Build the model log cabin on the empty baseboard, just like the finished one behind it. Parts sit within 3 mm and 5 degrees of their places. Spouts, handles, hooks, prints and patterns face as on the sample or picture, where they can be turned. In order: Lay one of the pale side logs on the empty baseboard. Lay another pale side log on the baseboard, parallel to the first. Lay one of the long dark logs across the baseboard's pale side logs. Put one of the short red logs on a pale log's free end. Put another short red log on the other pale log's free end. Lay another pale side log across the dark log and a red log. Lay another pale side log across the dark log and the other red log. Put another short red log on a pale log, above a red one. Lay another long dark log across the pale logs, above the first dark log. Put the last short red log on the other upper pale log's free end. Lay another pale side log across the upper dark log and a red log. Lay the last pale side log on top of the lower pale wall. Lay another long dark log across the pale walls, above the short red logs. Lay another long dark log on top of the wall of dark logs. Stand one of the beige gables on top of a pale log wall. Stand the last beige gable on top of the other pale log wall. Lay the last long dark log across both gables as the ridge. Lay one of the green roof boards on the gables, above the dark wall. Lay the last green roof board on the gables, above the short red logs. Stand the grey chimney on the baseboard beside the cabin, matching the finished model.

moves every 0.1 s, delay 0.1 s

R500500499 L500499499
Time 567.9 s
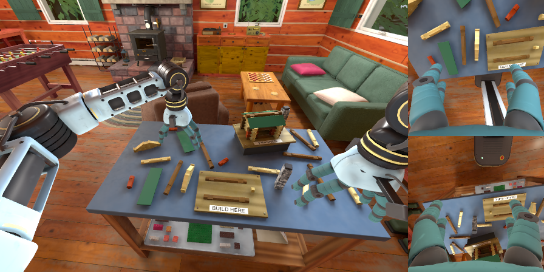C540 R565582294500600500403500523112t519434631i519566631m481566631r481434631e609513232 L478599358500600500597500477112t519566631i519434631m481434631r481566631e418554312 E513540

R500502499 L500502499
R500509499e500509502 L500508499e501509500
R499518499e500517501 L499518499e501518500
R499526499e500524502 L499526499e501526500
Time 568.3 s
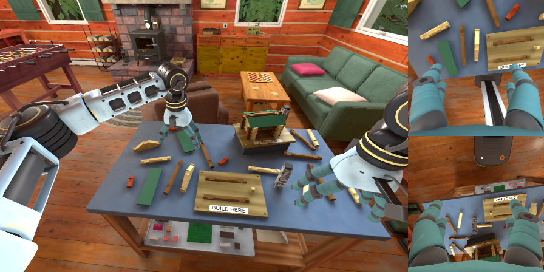C540 R565583294500600500403500523112t519434631i519566631m481566631r481434631e609514232 L479600358500600500597500477112t519566631i519434631m481434631r481566631e418555312 E513540

R500528499e500525502 L500528499e501527500
R500526499e500524501 L500527499e501526500
R500525498e500524501 L500525499e501525500
R499522498e499524501 L499523498e501524500
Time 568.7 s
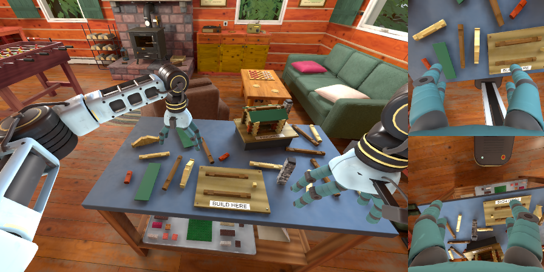C540 R565584294500600500403500523112t519434631i519566631m481566631r481434631e609514232 L479601358500600500597500477112t519566631i519434631m481434631r481566631e418555312 E513540

R500520499e499524500 L499520498e501523500
R500514499e499521500 L499514499e502519500
L500506499
hold
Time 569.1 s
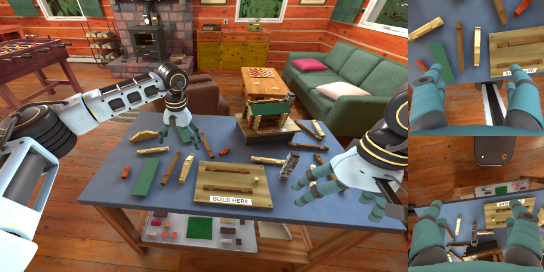C540 R565582293500600500403500523112t519434631i519566631m481566631r481434631e609513231 L478599358500600500597500477112t519566631i519434631m481434631r481566631e418554312 E513540

hold
hold
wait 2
R502499500501501500500
R509495502502503500500
